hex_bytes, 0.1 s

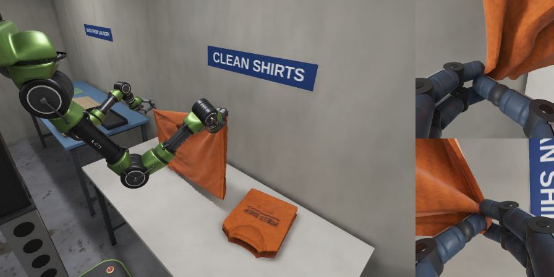R 71 467 1028, 39 15 91, 7 -99 14, 0, tips 0 -6 145, 12 4 147, -12 3 146. L -363 619 1491, 71 45 54, -36 89 -28, 0, tips 0 -2 140, 12 -9 146, -12 -3 144. Base. Camera 1017, 0 50 87, 100 1 0

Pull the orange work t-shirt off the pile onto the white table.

7B58B68B87EC7CD804FFD8008008008008008008008008007E971288284080C808FFF800800800800800800800800800800800800
